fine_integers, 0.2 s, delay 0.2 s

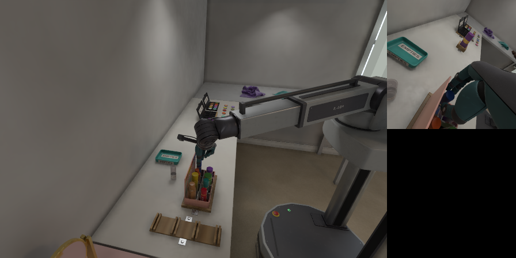R 690 191 884, 11 -1 -99, -3 -100 0, 25, tips 15 28 122, 23 67 123, 7 68 123, -9 31 78, -18 32 70. Base. Camera 602 887 1391, 15 -88 -46, -98 -18 2
69008,19148,88447,31319,-539,1652,2502,1516,2764,12230,2326,6734,12307,670,6798,12306,-892,3110,7813,-1814,3208,6991,0,0,0

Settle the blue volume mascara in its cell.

69012,19092,88450,31318,-538,1647,1464,1515,3421,12141,2337,6245,12297,672,6275,12215,-892,3110,7513,-1715,3207,6892,2,17,-1
